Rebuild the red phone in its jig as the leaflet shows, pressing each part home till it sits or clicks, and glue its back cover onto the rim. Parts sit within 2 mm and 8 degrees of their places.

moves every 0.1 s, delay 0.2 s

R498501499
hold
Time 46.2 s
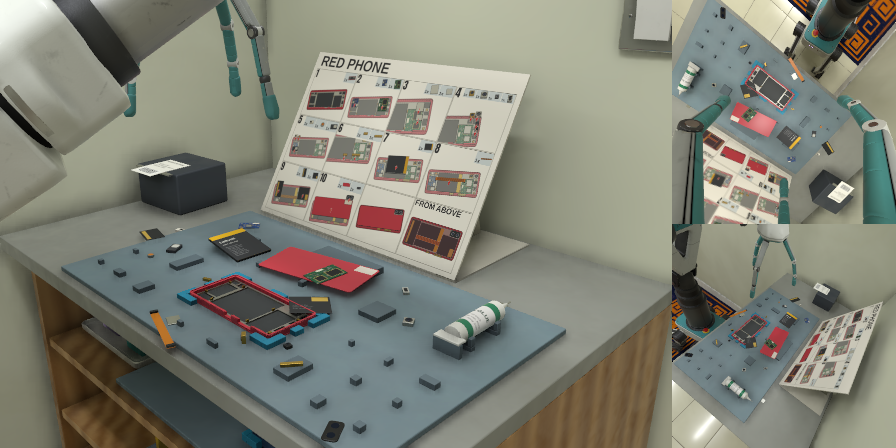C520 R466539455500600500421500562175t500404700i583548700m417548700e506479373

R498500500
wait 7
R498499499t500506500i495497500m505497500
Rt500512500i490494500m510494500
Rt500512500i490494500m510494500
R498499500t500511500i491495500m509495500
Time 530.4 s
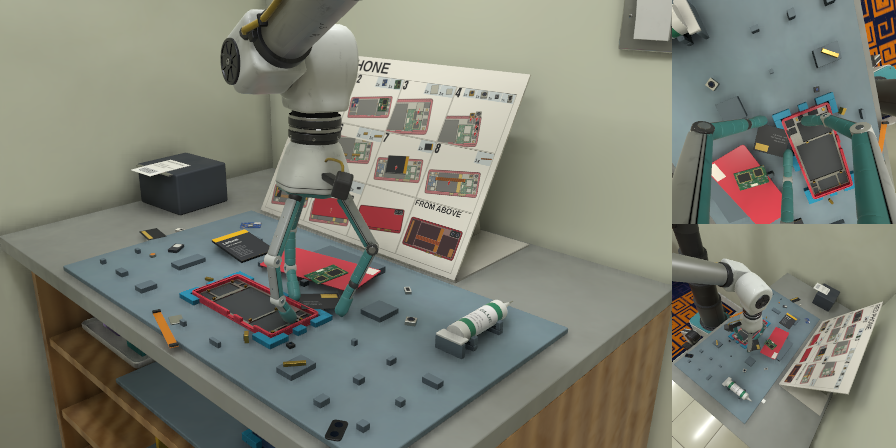C520 R495598437496600495401497511060t500464698i531518697m471524698e516478364

hold
hold
hold
hold
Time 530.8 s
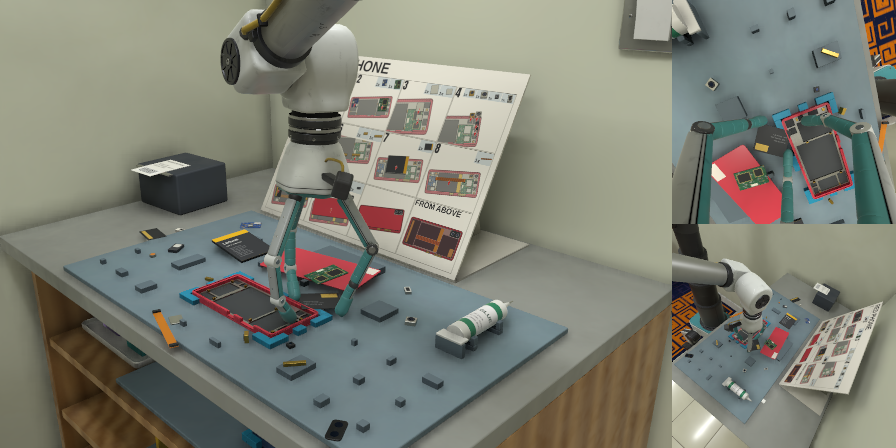C520 R495598437496600495401497511060t500464698i531518697m471524698e516478364

hold
hold
hold
hold
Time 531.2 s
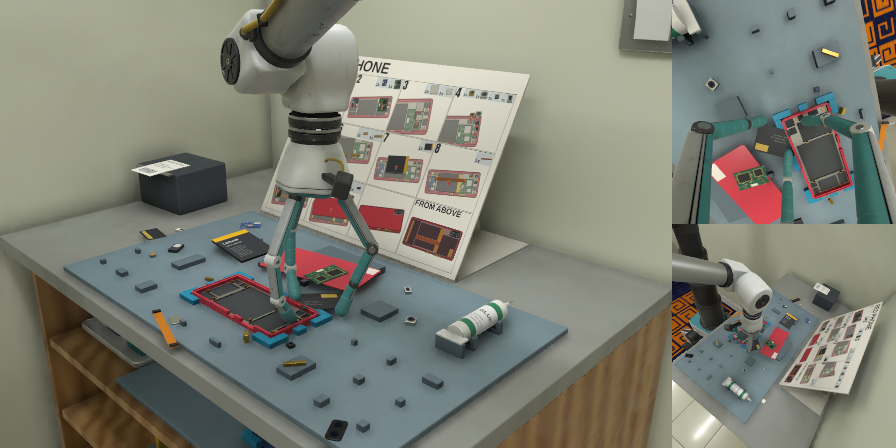C520 R495598437496600495401497511060t500464698i531518697m471524698e516478364

hold
hold
hold
hold
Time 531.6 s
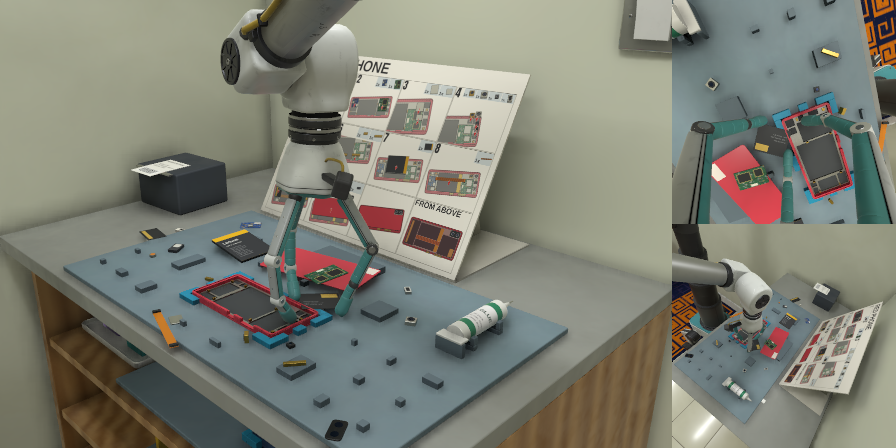C520 R495598437496600495401497511060t500464698i531518697m471524698e516478364

hold
hold
hold
hold
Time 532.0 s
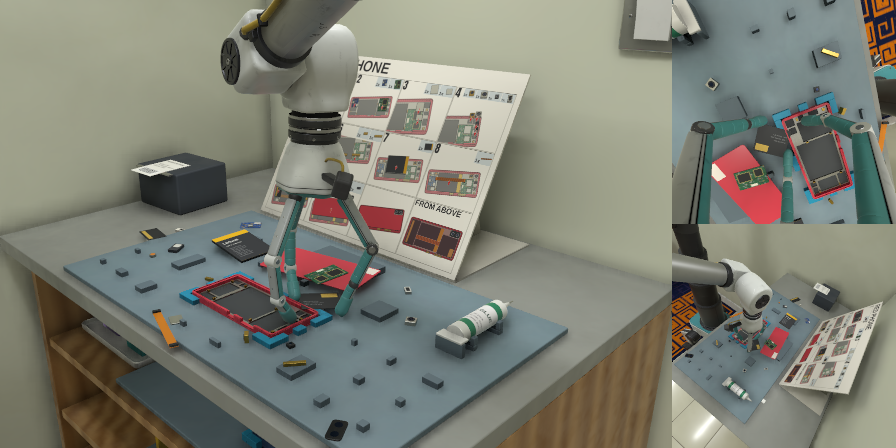C520 R495598437496600495401497511060t500464698i531518697m471524698e516478364

hold
hold
hold
hold
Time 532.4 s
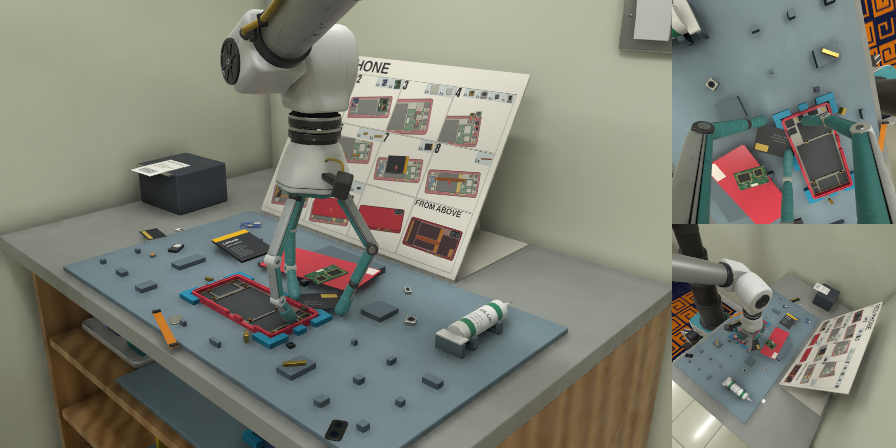C520 R495598437496600495401497511060t500464698i531518697m471524698e516478364

hold
hold
hold
hold
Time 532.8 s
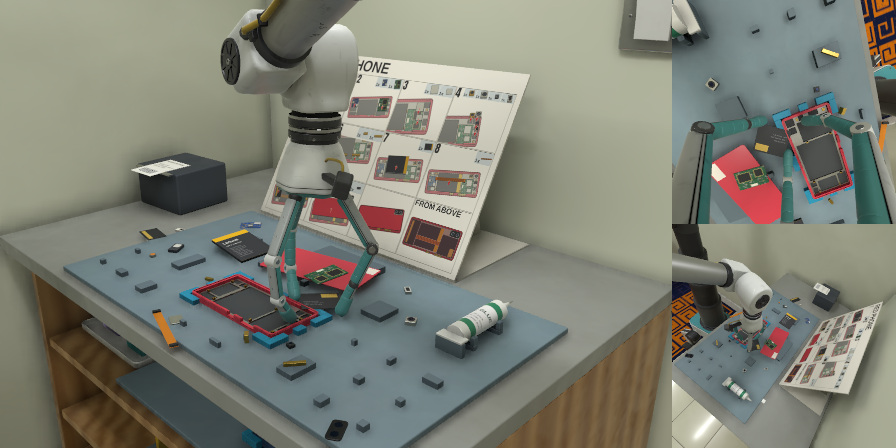C520 R495598437496600495401497511060t500464698i531518697m471524698e516478364

hold
hold
hold
hold
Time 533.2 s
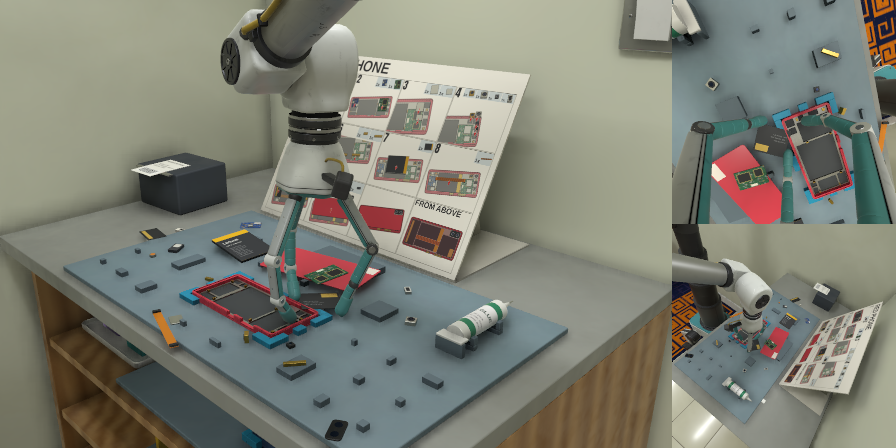C520 R495598437496600495401497511060t500464698i531518697m471524698e516478364

hold
hold
hold
hold
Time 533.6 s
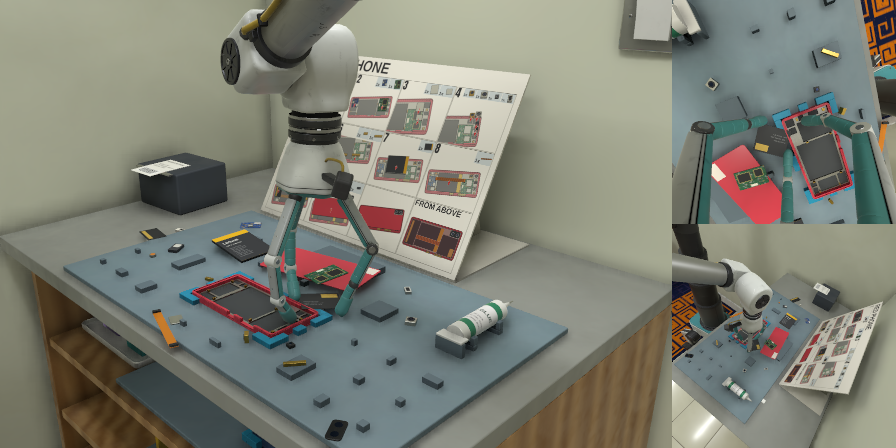C520 R495598437496600495401497511060t500464698i531518697m471524698e516478364

hold
hold
hold
hold
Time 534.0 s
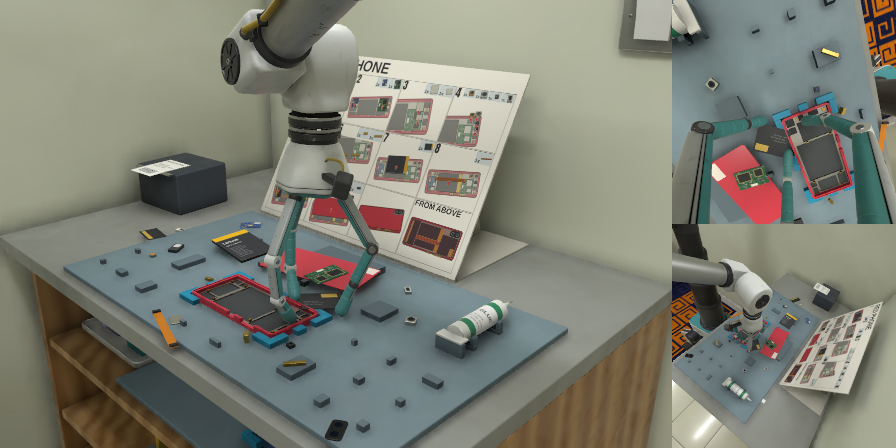C520 R495598437496600495401497511060t500464698i531518697m471524698e516478364

hold
hold
hold
hold
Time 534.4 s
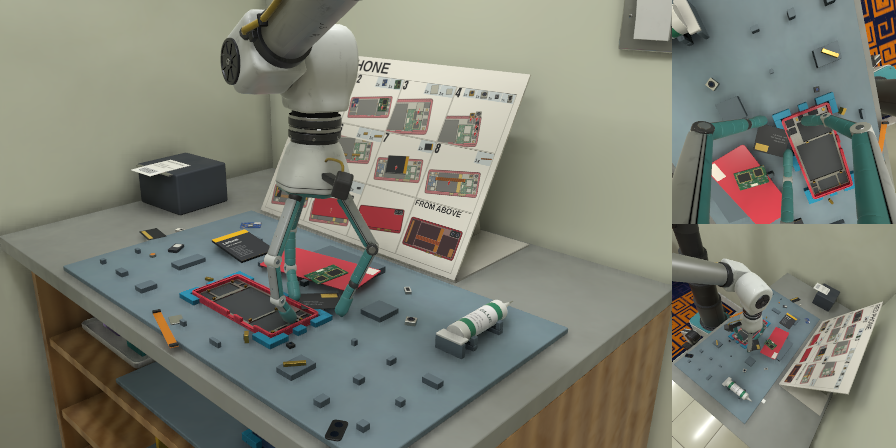C520 R495598437496600495401497511060t500464698i531518697m471524698e516478364

hold
hold
hold
hold
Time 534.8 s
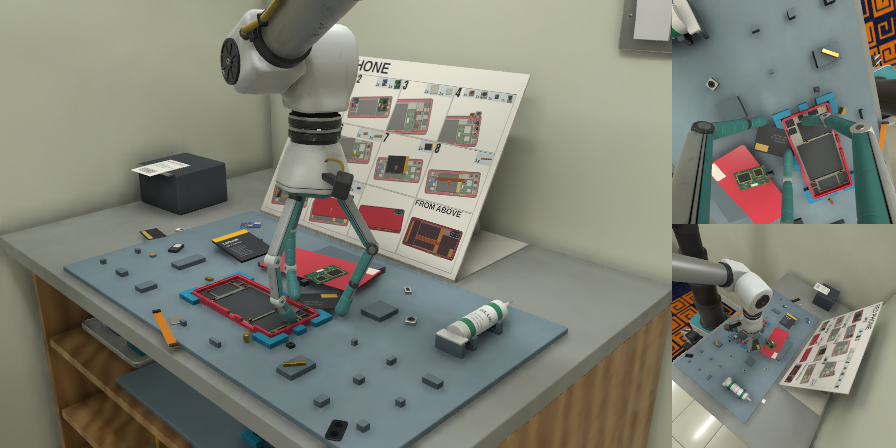C520 R495598437496600495401497511060t500464698i531518697m471524698e516478364

hold
hold
hold
hold
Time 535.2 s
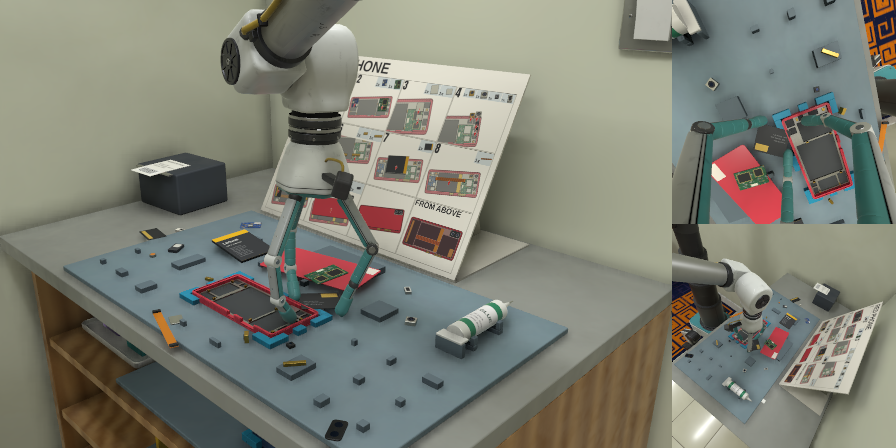C520 R495598437496600495401497511060t500464698i531518697m471524698e516478364

hold
hold
hold
hold
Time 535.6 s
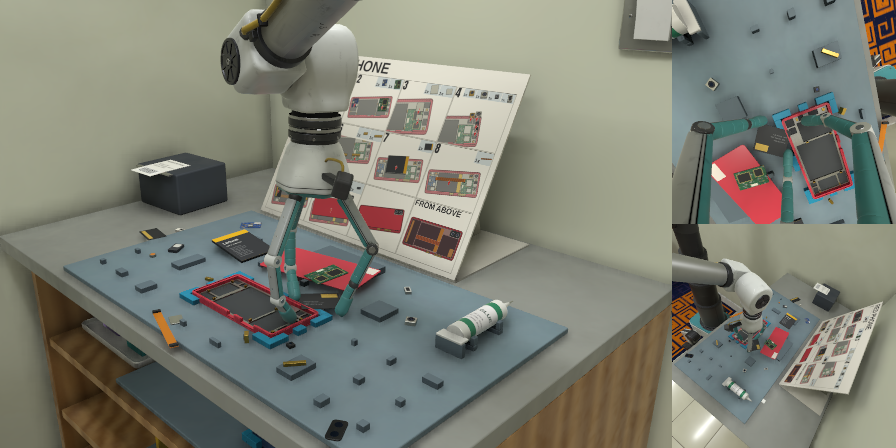C520 R495598437496600495401497511060t500464698i531518697m471524698e516478364

hold
hold
hold
hold
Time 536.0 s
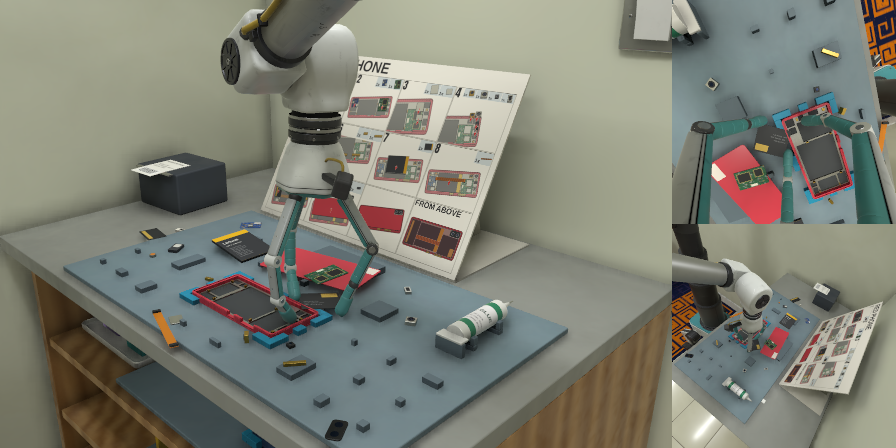C520 R495598437496600495401497511060t500464698i531518697m472524698e516478364

hold
hold
hold
hold
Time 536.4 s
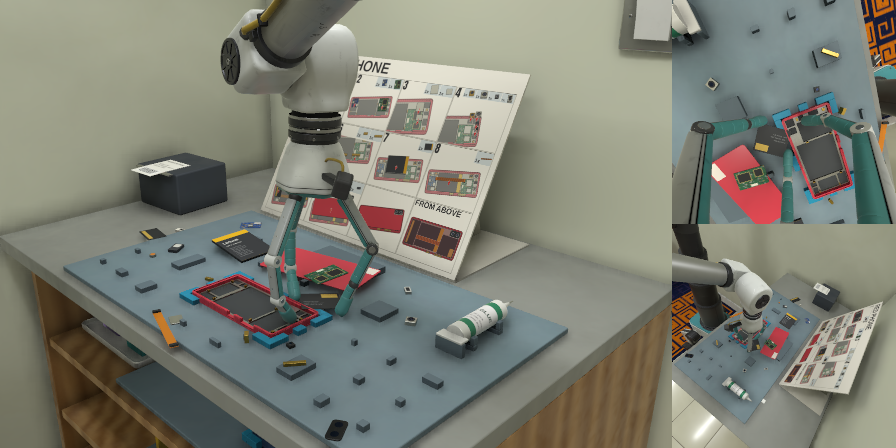C520 R495598437496600495401497511060t500464698i531518697m472524698e516478364

hold
hold
hold
hold
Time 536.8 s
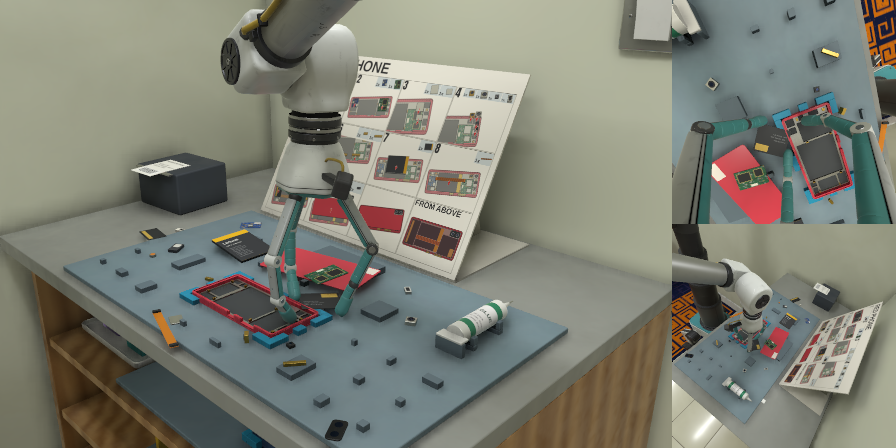C520 R495598437496600495401497511060t500464698i531518697m472524698e516478364

hold
hold
hold
hold
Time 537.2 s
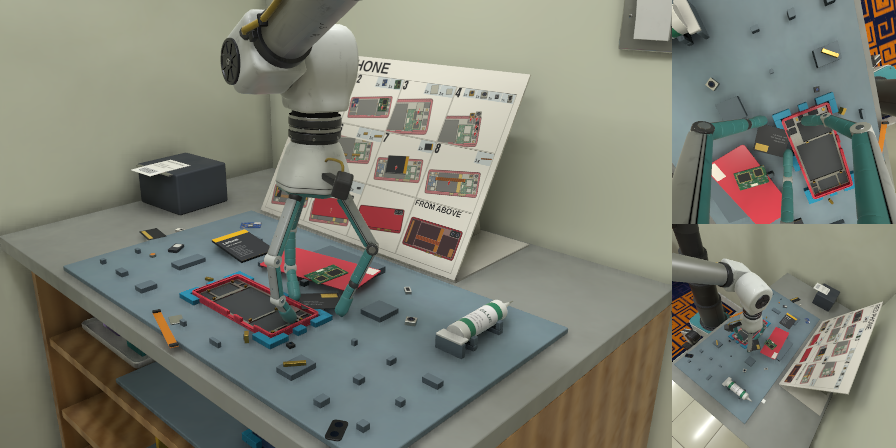C520 R495598437496600495401497511060t500464698i531518697m472524698e516478364

hold
hold
hold
hold
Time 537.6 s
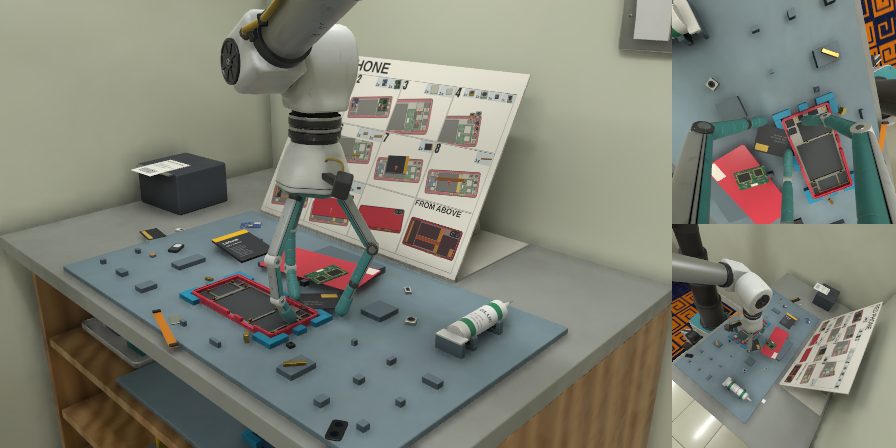C520 R495598437496600495401497511060t500464698i531518697m472524698e516478364

hold
hold
hold
hold
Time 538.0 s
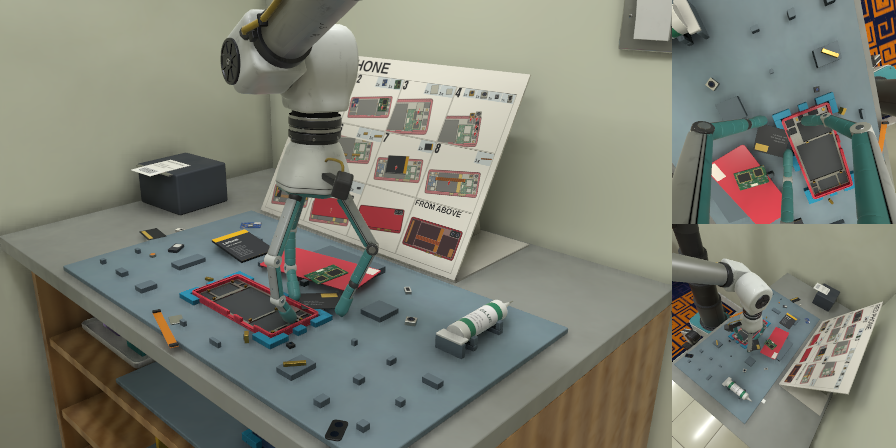C520 R495598437496600495401497511060t500464698i531518697m472524698e516478364

hold
hold
hold
hold
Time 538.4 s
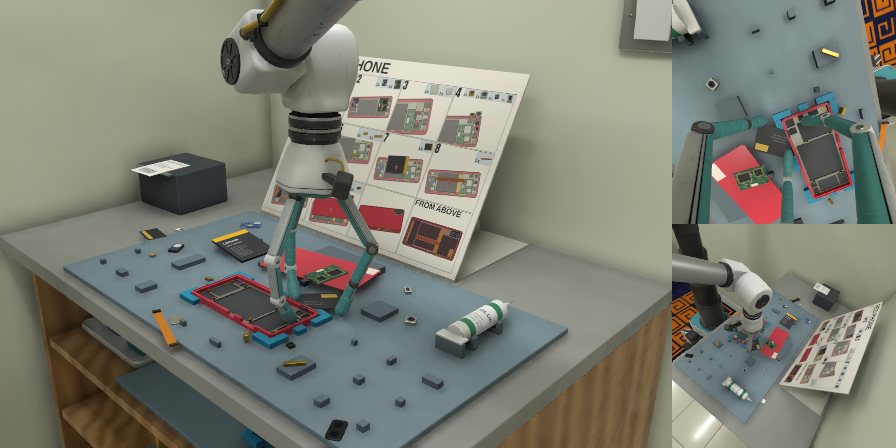C520 R495598437496600495401497511060t500464698i531518697m472524698e516478364

hold
hold
hold
hold
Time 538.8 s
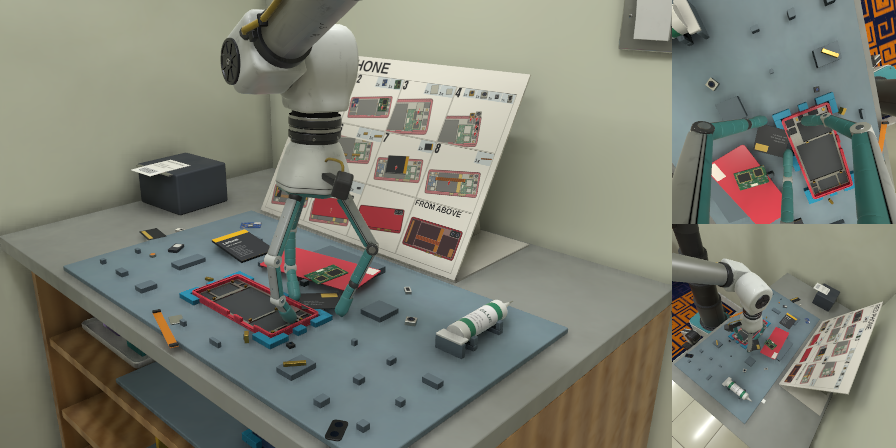C520 R495598437496600495401497511060t500464698i531518697m472524698e516478364

hold
hold
hold
hold
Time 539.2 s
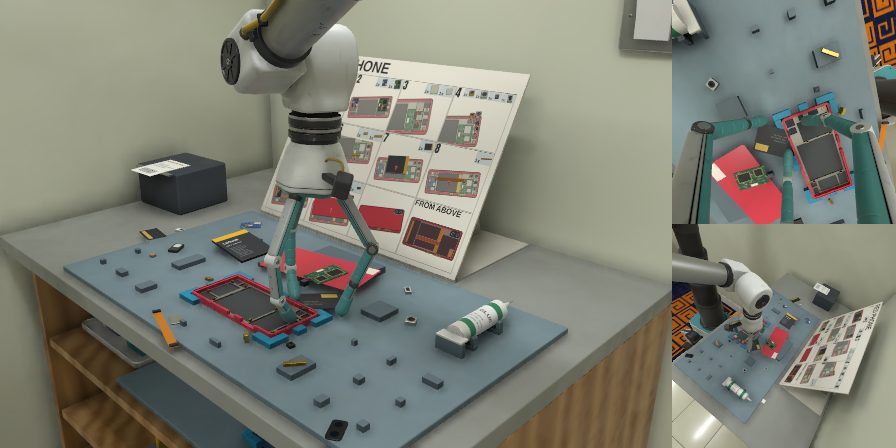C520 R495598437496600495401497511060t500464698i531518697m472524698e516478364

hold
hold
hold
hold
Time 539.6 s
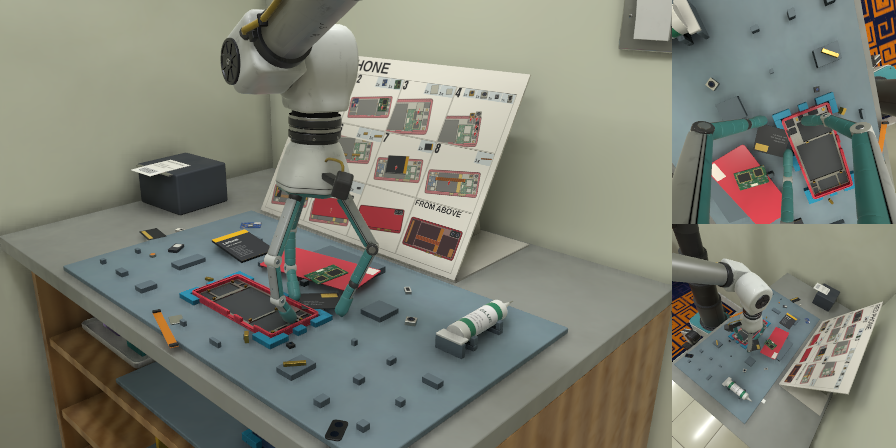C520 R495598437496600495401497511060t500464698i531518697m472524698e516478364

hold
hold
hold
hold
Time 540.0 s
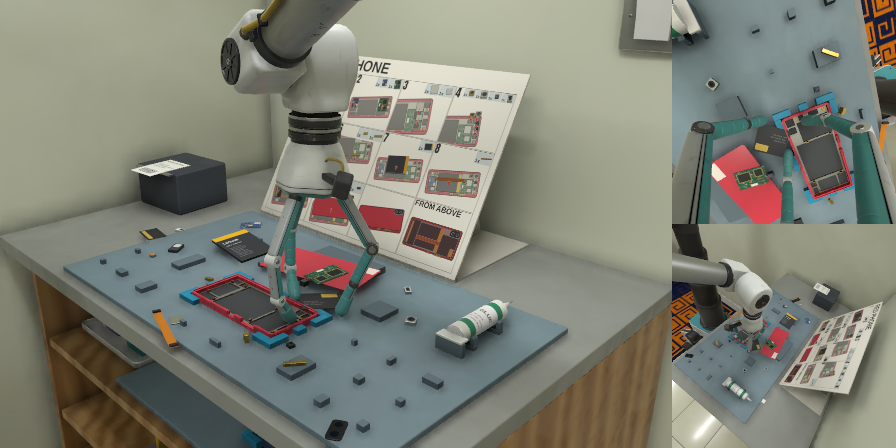C520 R495598437496600495401497511060t500464698i531518697m472524698e516478364

hold
hold
hold
hold
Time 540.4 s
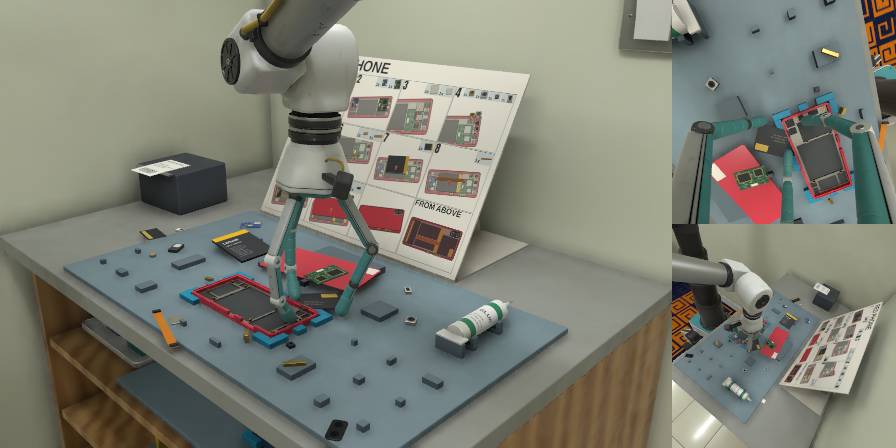C520 R495598437496600495401497511060t500464698i531518697m472524698e516478364

hold
hold
hold
hold
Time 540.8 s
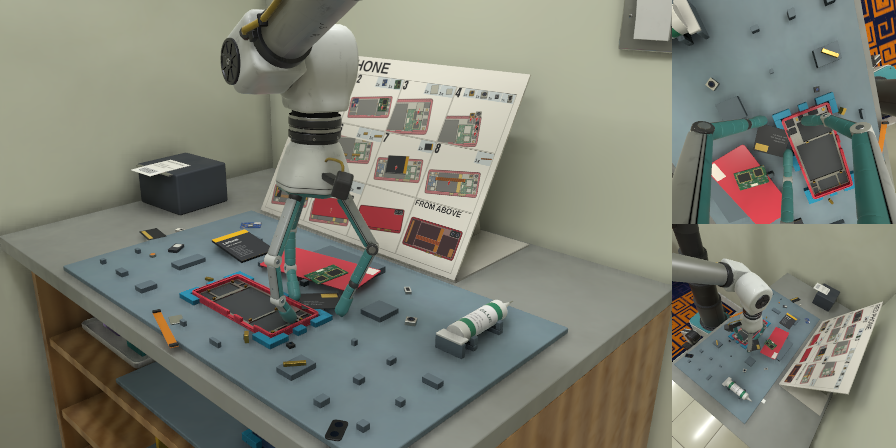C520 R495598437496600495401497511060t500464698i531518697m472524698e516478364

hold
hold
hold
hold
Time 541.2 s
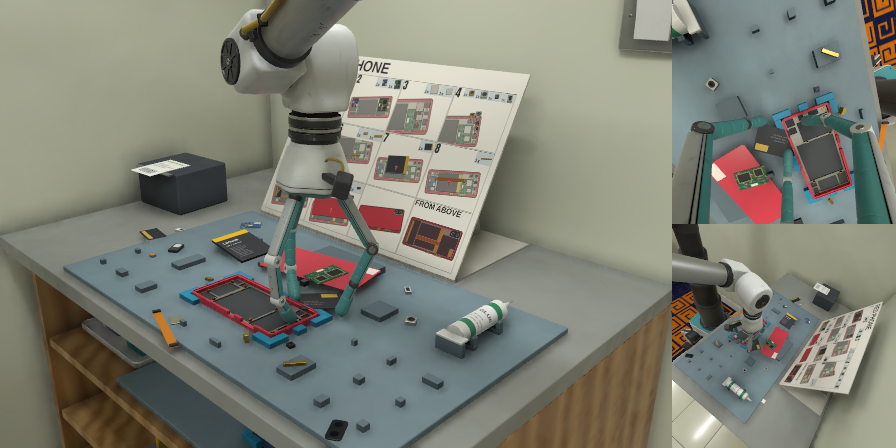C520 R495598437496600495401497511060t500464698i531518697m472524698e516478364

hold
hold
hold
hold
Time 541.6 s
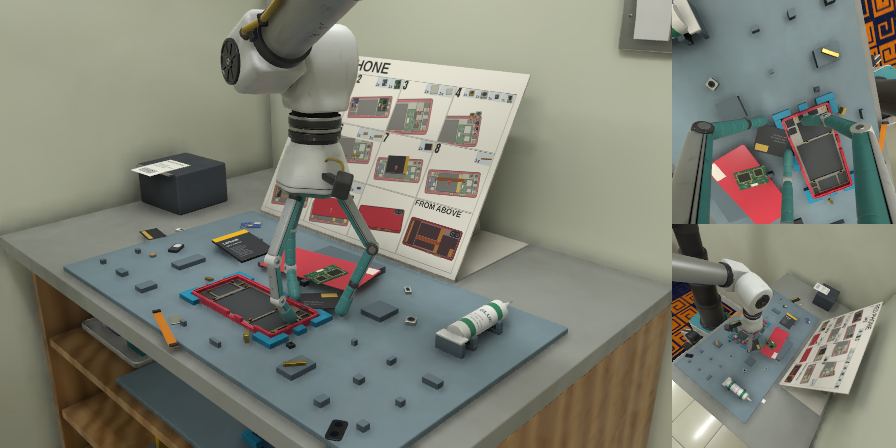C520 R495598437496600495401497511060t500464698i531518697m472524698e516478364

hold
hold
hold
hold
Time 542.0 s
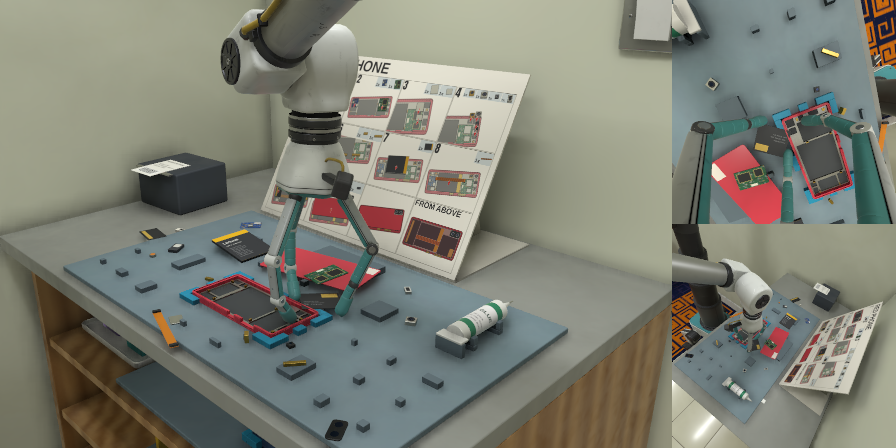C520 R495598437496600495401497511060t500464698i531518697m472524698e516478364

hold
hold
hold
hold
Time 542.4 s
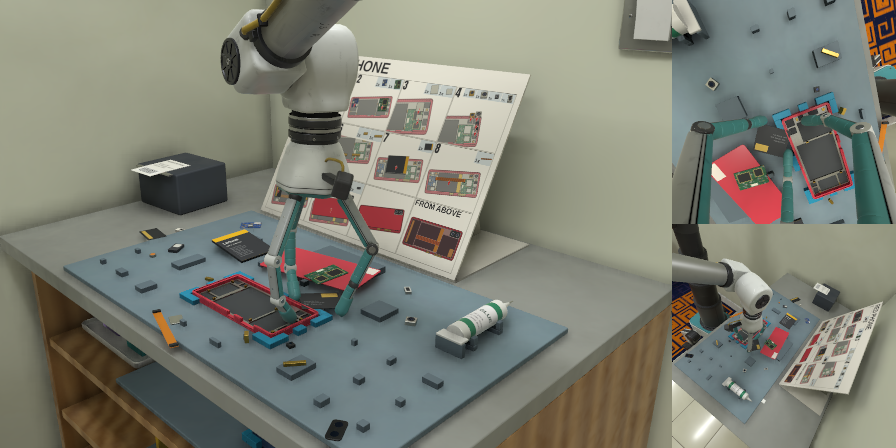C520 R495598437496600495401497511060t500464698i531518697m472524698e516478364

hold
hold
hold
hold
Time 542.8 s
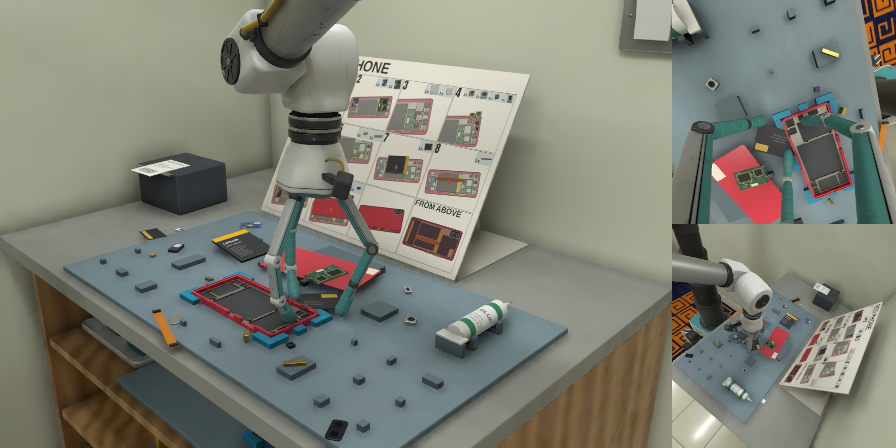C520 R495598437496600495401497511060t500464698i531518697m472524698e516478364

hold
hold
hold
hold
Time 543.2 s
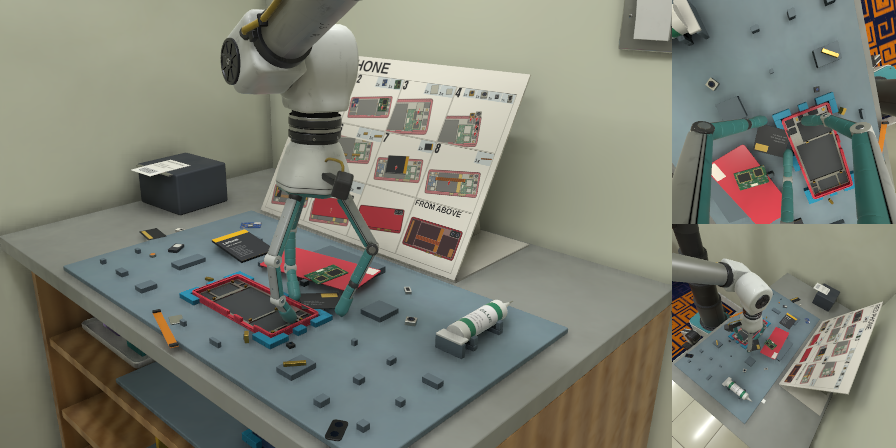C520 R495598437496600495401497511060t500464698i531518697m472524698e516478364

hold
hold
hold
hold
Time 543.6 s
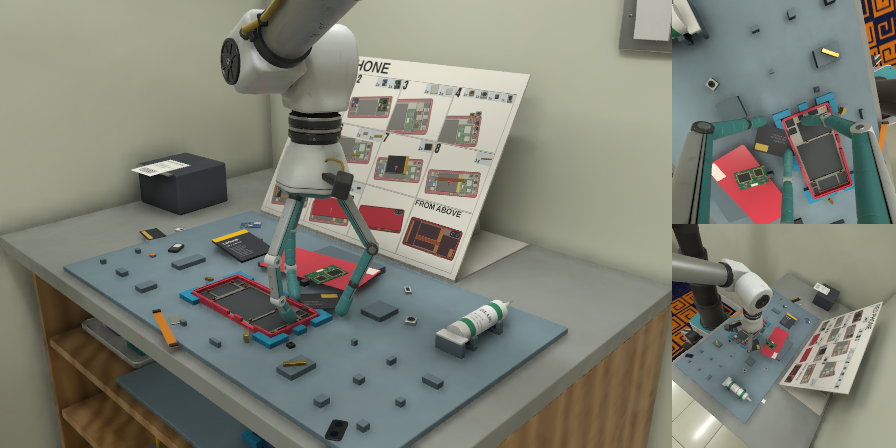C520 R495598437496600495401497511060t500464698i531518697m472524698e516478364

hold
hold
hold
hold
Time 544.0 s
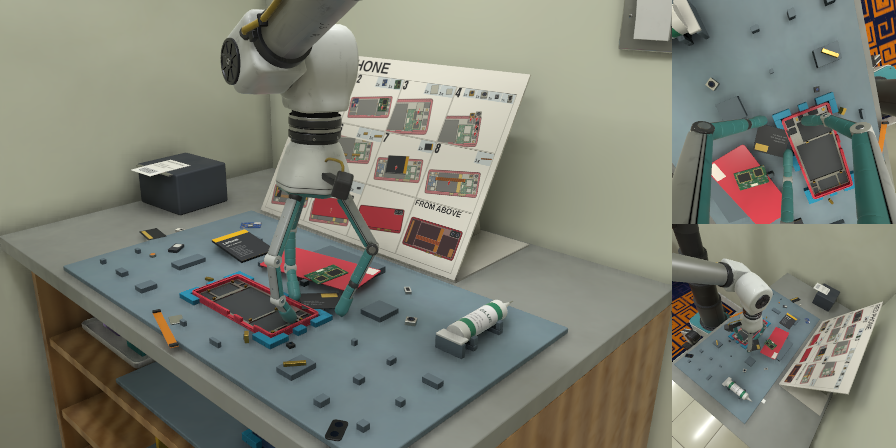C520 R495598437496600495401497511060t500464698i531518697m472524698e516478364

hold
hold
hold
hold
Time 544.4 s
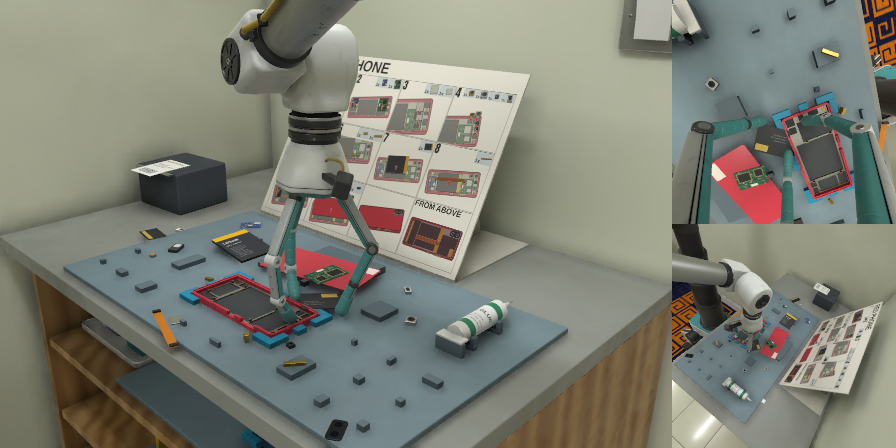C520 R495598437496600495401497511060t500464698i531518697m472524698e516478364

hold
hold
hold
hold
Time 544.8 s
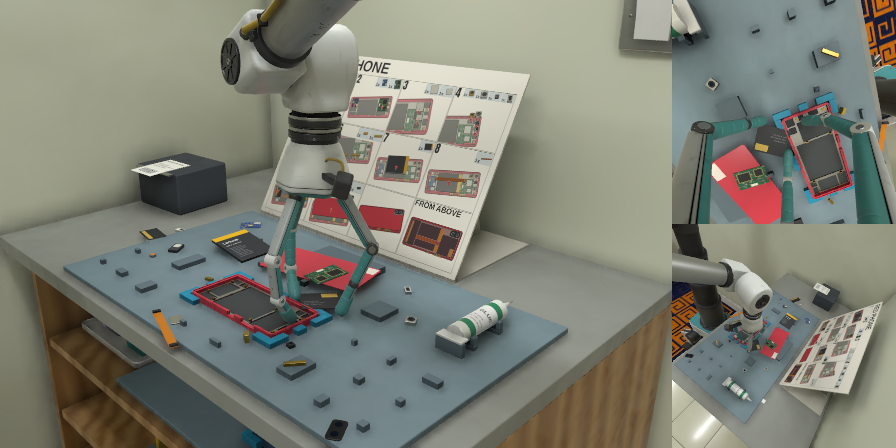C520 R495598437496600495401497511060t500464698i531518697m472524698e516478364

hold
hold
hold
hold
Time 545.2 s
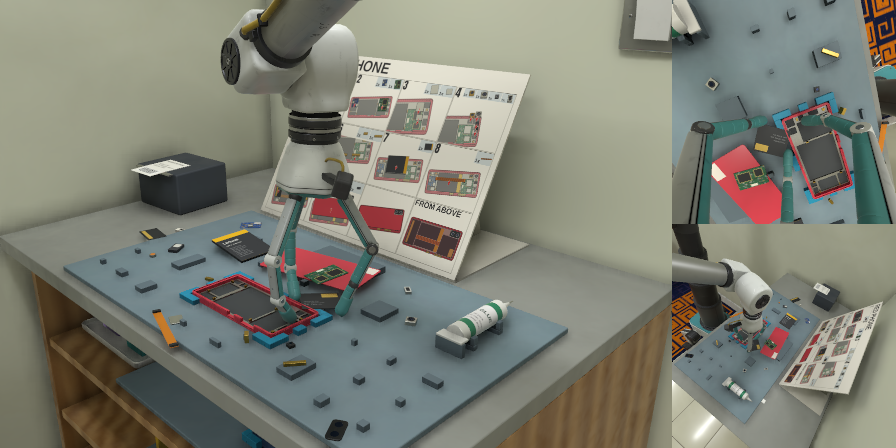C520 R495598437496600495401497511060t500464698i531518697m472524698e516478364

hold
hold
hold
hold
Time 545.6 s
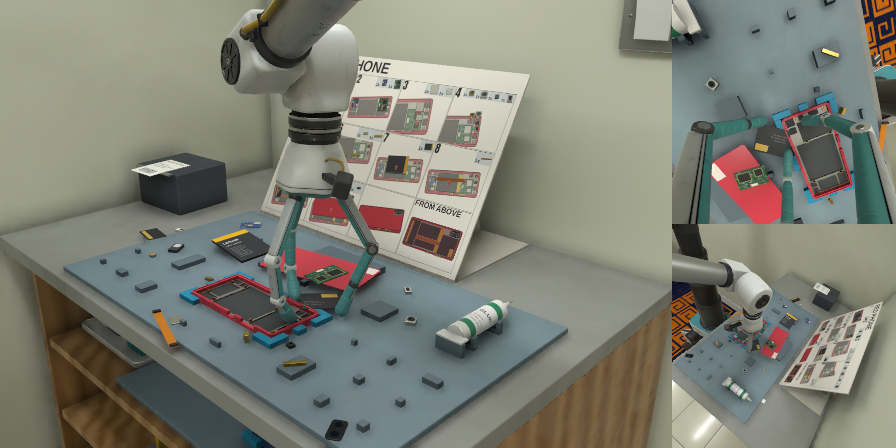C520 R495598437496600495401497511060t500464698i531518697m472524698e516478364

hold
hold
hold
hold
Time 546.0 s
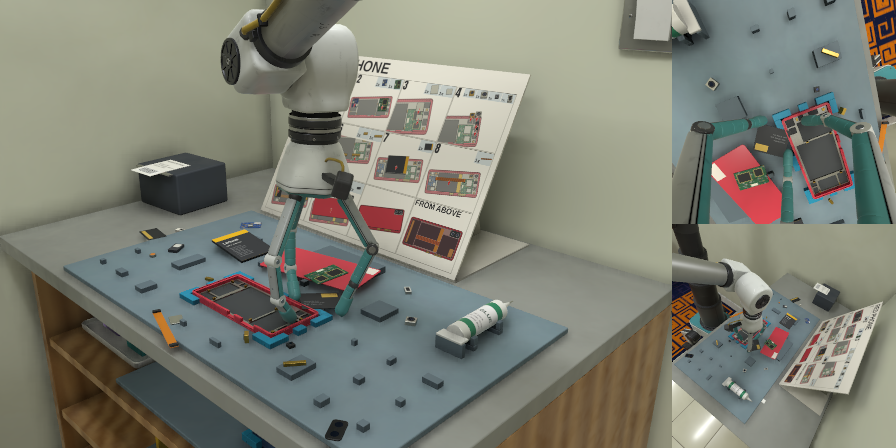C520 R495598437496600495401497511060t500464698i531518697m472524698e516478364

hold
hold
hold
hold
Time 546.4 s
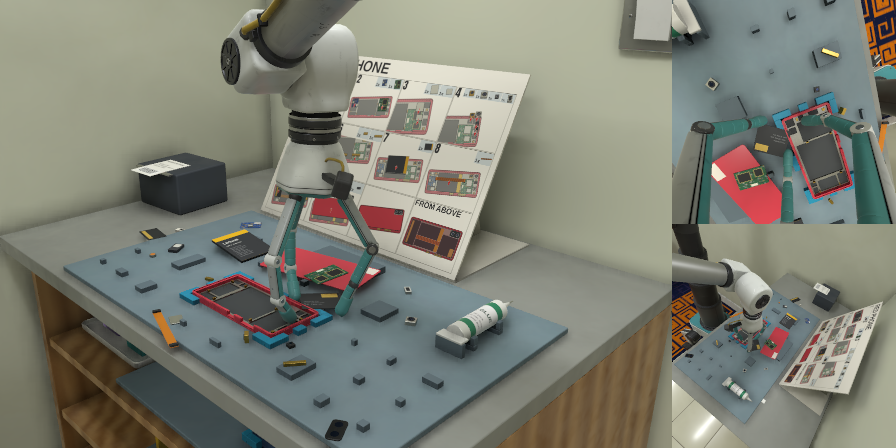C520 R495598437496600495401497511060t500464698i531518697m472524698e516478364

hold
R501510503
hold
hold
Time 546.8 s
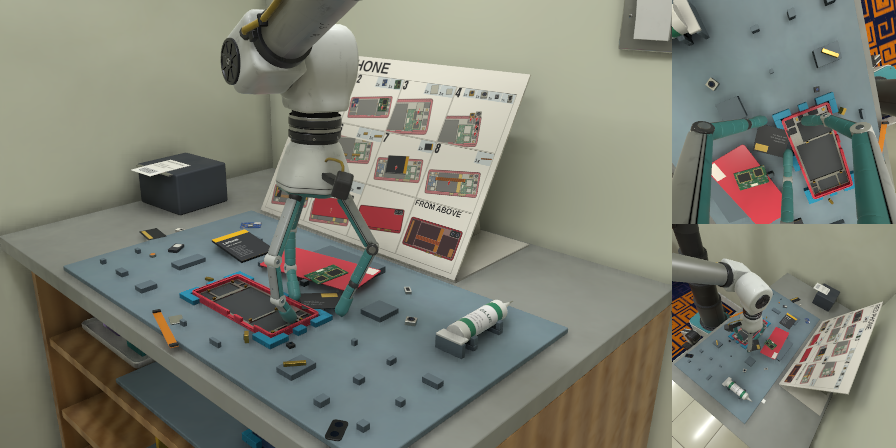C520 R495598437496600495401497511060t500464698i531518697m472524698e516478364

hold
hold
hold
hold
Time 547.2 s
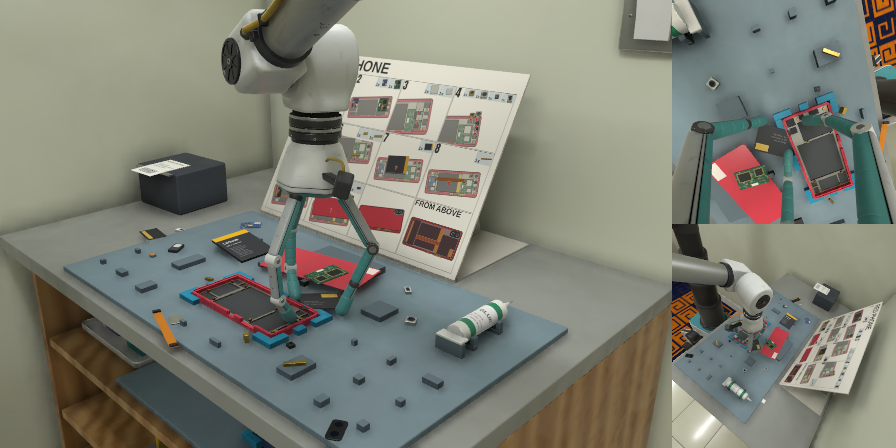C520 R495598437496600495401497511060t500464698i532519697m472524698e516478364

hold
hold
hold
hold
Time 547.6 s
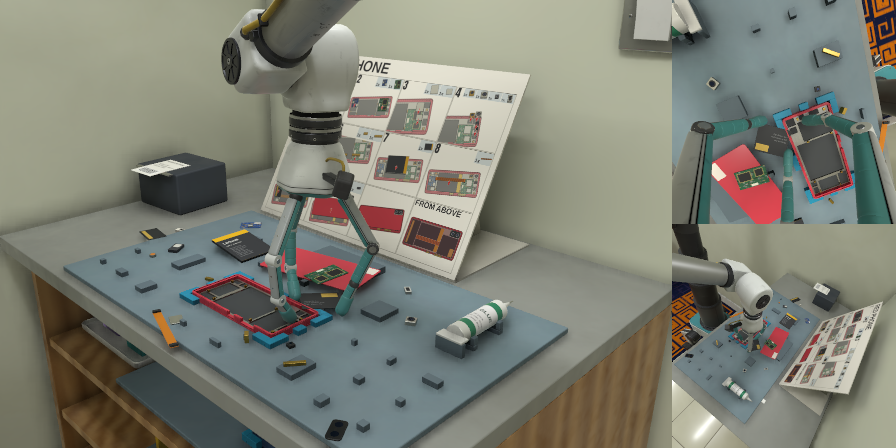C520 R495598437496600495401497511060t500464698i532519697m472524698e516478364

hold
hold
hold
hold
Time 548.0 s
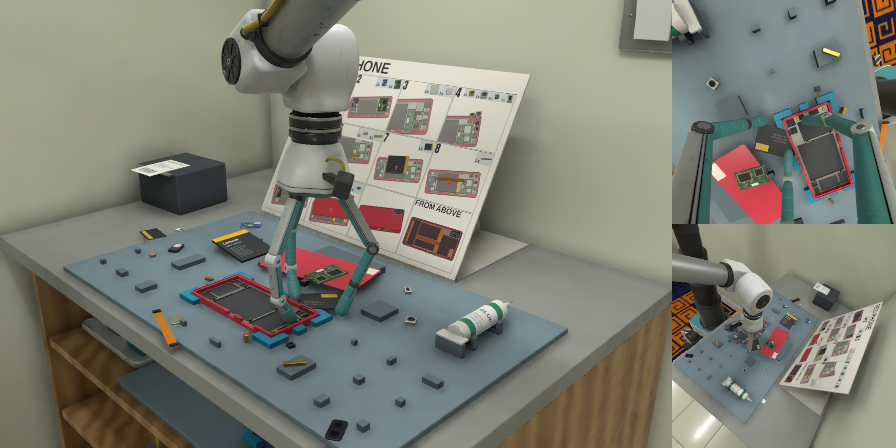C520 R495598437496600495401497511060t500464698i532519697m472524698e516478364

hold
hold
hold
hold
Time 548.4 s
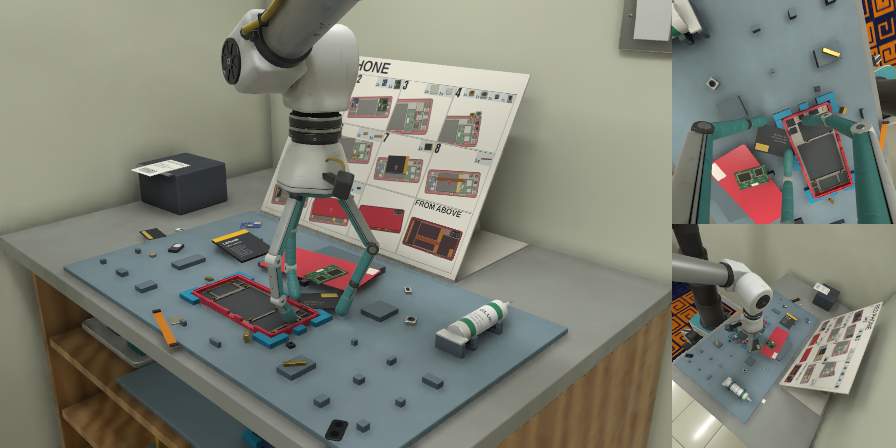C520 R495598437496600495401497511060t500464698i532519697m472524698e516478364

hold
hold
hold
hold
